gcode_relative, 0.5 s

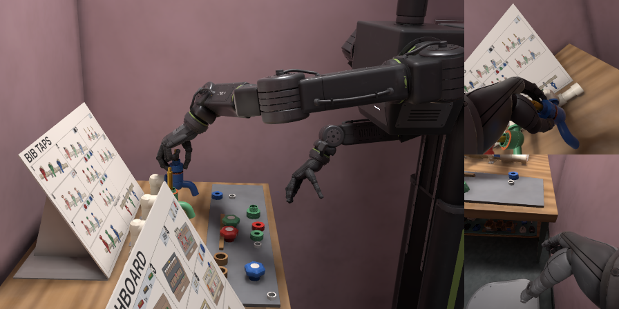R 207 -198 -25, -3 54 -84, 84 -44 -31, 81, tips 13 -10 103, 18 89 104, 3 90 105, -11 90 102, -24 88 86. L 586 -89 123, -1 -1 -100, -100 0 1, 33, tips 12 -15 104, 20 -62 105, 6 -61 105, -8 -34 55, -17 -33 50. Camera 573 1100 570, -11 -94 -33, -99 10 3

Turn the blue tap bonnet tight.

T1 G91 G1 X-0.2 Y-0.5 Z-0.1
T2 G91 G1 X-0.7 Y-0.4 Z0.1 A0.3 B-0.1 C8.5 S16.5
T2 M100 (thumb) 0.9 -5.7 -1.3
T2 M100 (index) -0.7 4.6 -0.7
T2 M100 (middle) -0.2 4.0 -1.5
